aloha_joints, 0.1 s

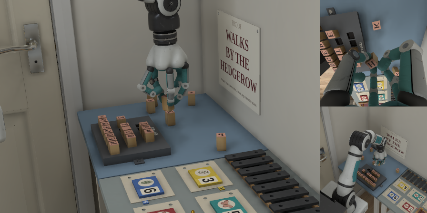R joints -9 32 103 0 45 78, 590 82 106, 1 0 -100, 36 -93 0, 16, tips 0 -24 147, 26 -9 108, 7 10 146, -7 10 146, -26 -8 108. Torso joints 670. Camera 107 -1126 559, 33 88 -34, 93 -37 -6
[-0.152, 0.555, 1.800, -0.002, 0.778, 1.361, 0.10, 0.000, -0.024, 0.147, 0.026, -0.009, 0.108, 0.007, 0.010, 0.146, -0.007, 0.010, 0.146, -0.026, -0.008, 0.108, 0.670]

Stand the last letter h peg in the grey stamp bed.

[-0.215, 0.481, 1.920, -0.007, 0.739, 1.018, 0.01, 0.000, -0.015, 0.143, 0.026, -0.009, 0.108, 0.004, 0.003, 0.142, -0.004, 0.003, 0.142, -0.026, -0.008, 0.109, 0.670]
